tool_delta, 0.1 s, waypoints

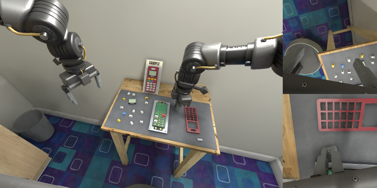R 181 515 388, 0 100 0, 7 0 -100, 8. L -224 389 365, 0 100 0, 64 0 77, 110. Base. Camera 541, 0 73 68, 100 0 0

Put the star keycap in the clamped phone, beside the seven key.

R451533473500500513498 L501500499500500498500 B501500500
